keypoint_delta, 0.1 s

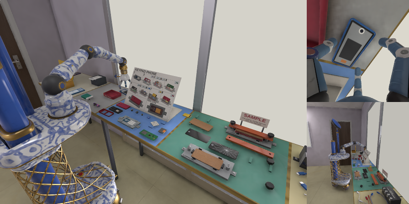R -263 588 1344, 2 100 3, 72 -3 69, 102, tips 0 -59 147, 51 30 147, -51 30 146. Base. Camera 623, -1 48 88, 100 3 0

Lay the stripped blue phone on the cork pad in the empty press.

R500514500498500498504499504t500500500i500500500m500500500
